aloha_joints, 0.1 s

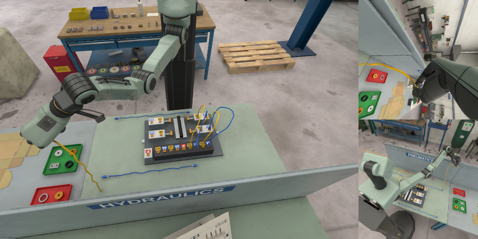R joints 20 78 53 -37 -87 -25, 785 -415 542, -28 -65 -71, 92 -39 -1, 0, tips 19 43 148, 22 69 150, 9 54 76, -14 52 67. Torso joints 685. Base. Camera 1076 64 1033, -62 -4 -79, -5 100 -1
[0.341, 1.354, 0.917, -0.643, -1.510, -0.445, 0.00, 0.019, 0.043, 0.148, 0.022, 0.069, 0.150, 0.009, 0.054, 0.076, -0.014, 0.052, 0.067, 0.685, 0.000, 0.000, 0.000]

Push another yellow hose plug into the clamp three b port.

[0.365, 1.418, 0.757, -0.676, -1.446, -0.360, 0.00, 0.027, 0.080, 0.131, 0.030, 0.032, 0.131, 0.009, 0.054, 0.075, -0.014, 0.051, 0.068, 0.685, 0.000, 0.000, 0.000]
